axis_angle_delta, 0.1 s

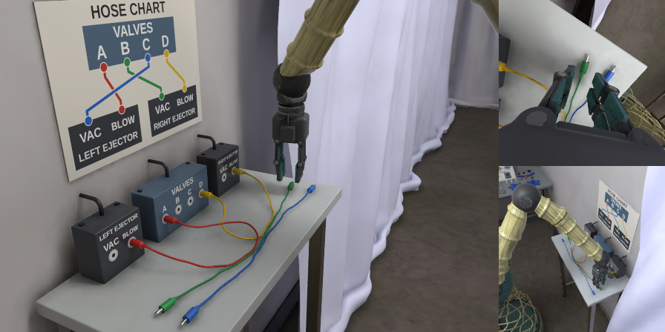R 643 -401 956, 0 0 -100, -99 -16 0, 32. Camera 305 540 1384, 40 -83 -38, -91 -42 -2

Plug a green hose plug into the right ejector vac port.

position: 0.1 0.1 -2.2
